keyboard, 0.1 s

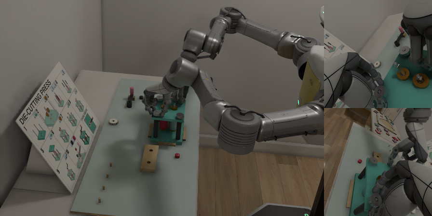R 121 821 1454, 0 100 1, -50 1 -87, 29, tips 15 29 134, 25 74 135, 6 74 135, -11 45 63. L 27 820 1342, 2 100 0, 81 -1 -59, 27, tips 15 -30 134, 26 -72 135, 6 -73 135, -11 -44 64. Base. Camera 958, 3 51 86, 100 -5 0

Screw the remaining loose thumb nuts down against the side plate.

R> a1 q12 x3 thumb 0 2 1 index 0 -3 0 middle 0 -3 0 ring 0 0 2 L> w1 q11 x2 thumb 0 -2 0 index 0 -1 0 middle 1 2 0 ring 0 0 2
